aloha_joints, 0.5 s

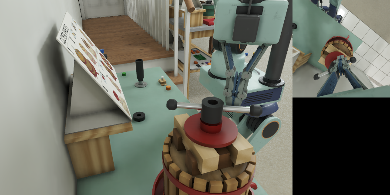R joints -31 29 42 73 -20 85 21, 312 448 1089, 1 0 -100, -77 63 -1, 0. Torso joints 287. Base. Camera 555 767 1317, -19 -85 -50, -97 25 -5
[-0.543, 0.500, 0.735, 1.276, -0.341, 1.485, 0.358, 0.00, 0.287, 0.000, 0.000, 0.000]

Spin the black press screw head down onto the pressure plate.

[-0.656, 0.718, 0.676, 0.910, -0.431, 1.621, 0.286, 0.00, 0.287, 0.000, 0.000, 0.000]
